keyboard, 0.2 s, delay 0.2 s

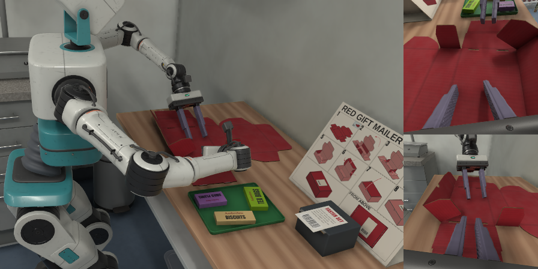R 91 683 1224, -26 43 86, 96 7 26, 19. L 54 728 1415, 38 72 -58, -84 1 -55, 55. Base. Camera 748, 5 45 89, 100 -10 0

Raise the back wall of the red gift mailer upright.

R> d27 f1 w15 i2 q1 j3 z80
